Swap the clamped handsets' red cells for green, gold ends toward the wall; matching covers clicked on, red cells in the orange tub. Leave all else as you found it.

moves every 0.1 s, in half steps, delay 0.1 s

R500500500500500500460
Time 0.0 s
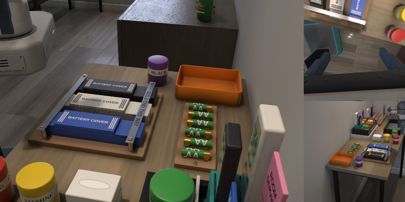C532 R437551367500600500514500401110e406444441

R507506499500502500460
R519516499500506500460
R539534496500512500460
R563554494500518500460
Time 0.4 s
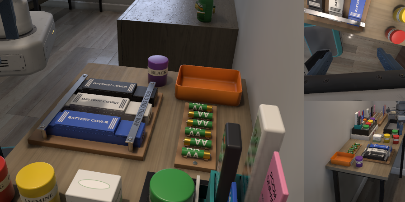C532 R440553367500600500510500401095e407445440

R583570491500522500466
R592580491500524500500
R591580493500526500500
R586574493500524500500
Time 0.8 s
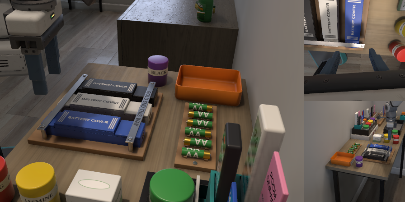C532 R457569365500600500493500400059e417451429

R567558494500520500500
R544538495499514497500
R522518498
hold
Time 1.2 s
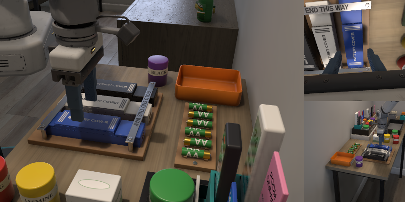C532 R470580364500600500480500402056e429459421

R503500499500500500500
R500500500
hold
R500508500
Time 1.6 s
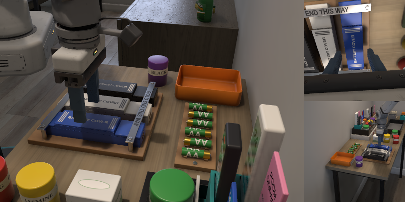C532 R471580364500600500480500402056e429460421

R500520500
R500528500
R500528500
R500522500
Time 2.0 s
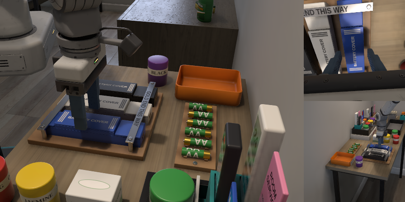C532 R471585364500600500480500402056e431461419

R499514502
R500506500
hold
hold
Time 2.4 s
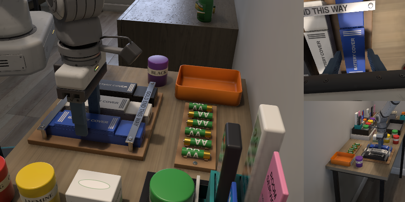C532 R471588364500600500480500402056e432463418

R500500500500500500478
hold
hold
hold
hold
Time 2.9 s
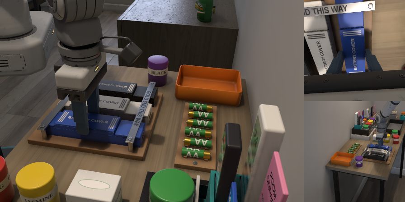C532 R471588364500600500480500402046e432463417

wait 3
R500492500
R500484500
R500476500
R501478503
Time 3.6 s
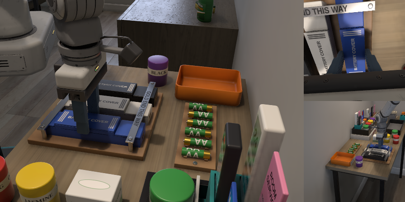C532 R471586364500600500480500402045e431462418

R502486513
R504488530
R512492557
R516500575
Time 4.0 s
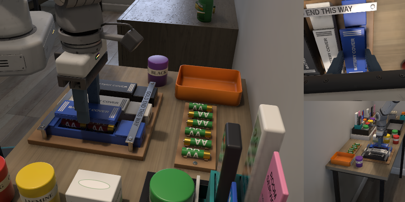C532 R471583367500600500480500402045e430460421

R514508565
R507510541
R504512518
R502510505500502500511
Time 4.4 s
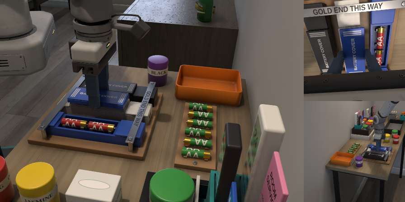C532 R474584380500600500480500402045e431457428

hold
hold
hold
hold
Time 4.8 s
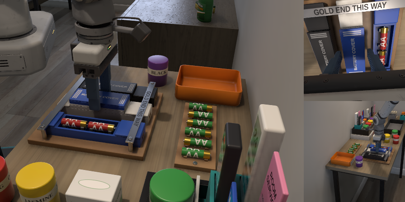C532 R474585381500600500479500402056e432457427

hold
R499490502
R498480499
R492476489
R482482474500498500460
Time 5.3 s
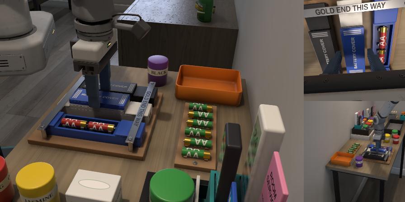C532 R474583381500600500479500402056e431456428

R465492448500498500460
R454502431500500500460
R460518439500500500465
R475528463500500500500
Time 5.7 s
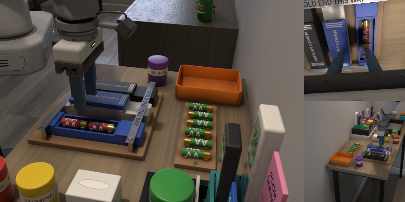C532 R467581371500600500480500402041e427457424

R488520484
hold
hold
hold
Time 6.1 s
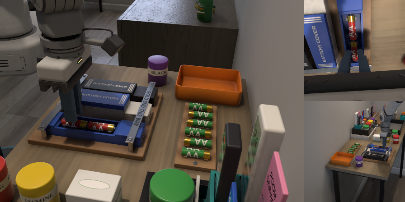C532 R464585366500600500480500402015e427459420

hold
hold
R501508498
R501518498
R501520498
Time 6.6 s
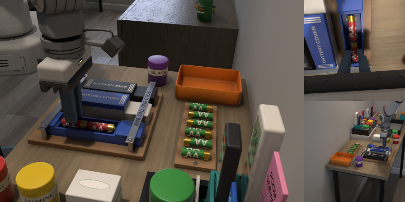C532 R464586366500600500480500402015e427460420

R500518500
R500512500
R500508500
R500504500
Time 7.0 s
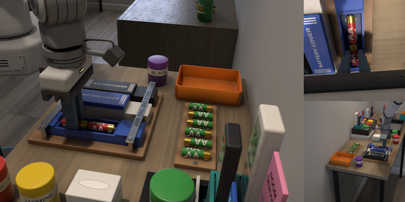C532 R464589365500600500480500402015e429462418

R500502500500500500485
hold
hold
hold
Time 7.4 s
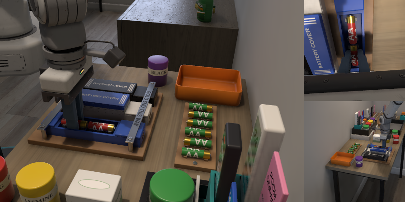C532 R464590366500600500480500402013e429462417

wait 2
R501492498
R501484498
R500470500
R501466503
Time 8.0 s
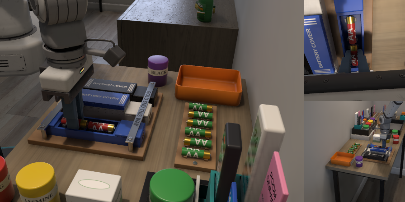C532 R464588365500600500480500402013e429461418

R511460509
R525458516
R551464533
R574474548
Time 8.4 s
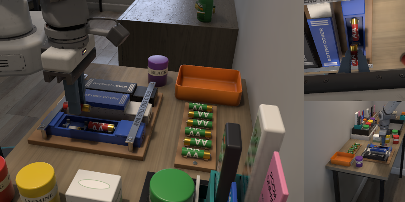C532 R467580367500600500480500402013e427458423

R590486556
R596496562
R598500563
R598500563
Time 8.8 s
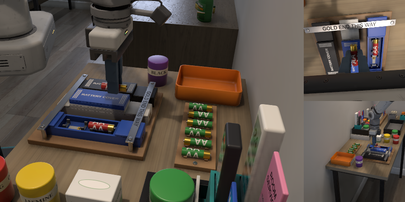C532 R485577379500600500480500402013e434458429

R598500563
R598500563501498498500
R598500563
R599498564
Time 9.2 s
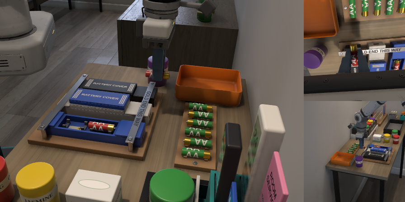C532 R506577393500600500481500402013e445461435

R599500564500500500500
R596502562
R591508559
R580516553
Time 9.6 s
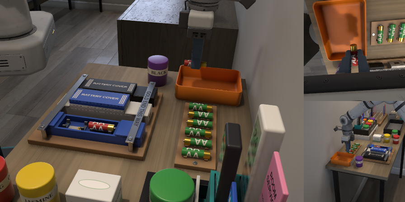C532 R528577407499600500481500402013e457468440

R559526537
R536532522501498498500
R516520509
R504506502
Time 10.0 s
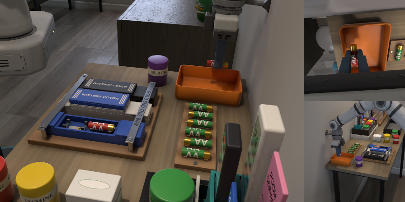C532 R541582416500600500482500402013e466476443

hold
hold
R498518499500502500500
R498536499
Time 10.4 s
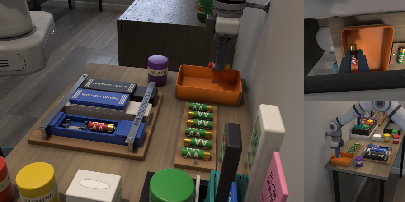C532 R542583416500600500482500402013e467476443

R498544499500502500500
R498542499
R498534499
R500526500
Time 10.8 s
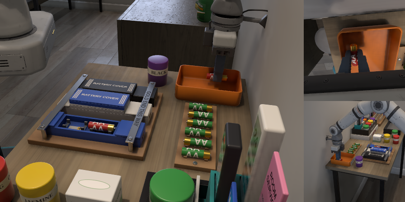C532 R541591416500600500480500402013e469480442

R500512500
hold
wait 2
R500500500500500500510
R500500500500500500504
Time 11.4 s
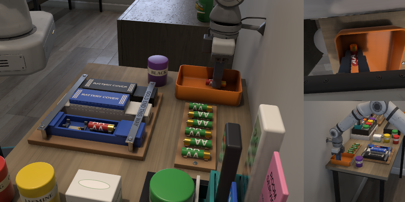C532 R541595416500600500480500402013e470481442

R500496500
R500484500
R500468500
R500450500
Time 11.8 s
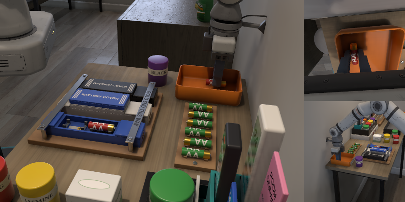C532 R541592416500600500480500402017e470481442

R498438499500500500504
R496444486
R490462469
R479476438
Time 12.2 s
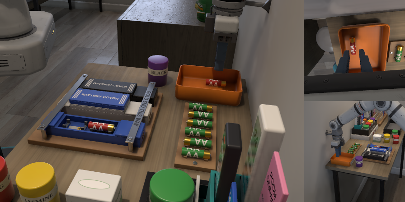C532 R541581414500600500480500402021e466476443

R472482414
R467490395
R463498386
R462500383
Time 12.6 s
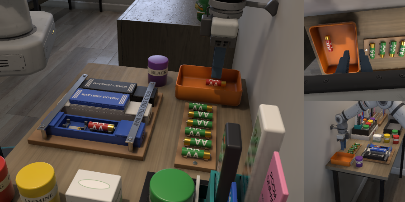C532 R535578394500600500480500402021e462475435

R462500383
R464500384
R464502384
R464510391
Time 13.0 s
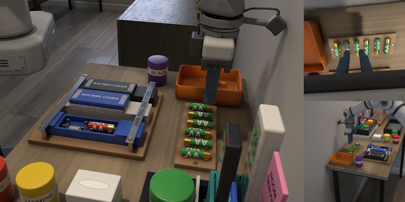C532 R527578369500600501480501402021e459481422

R469520403
R477532430
R487536457
R495524481
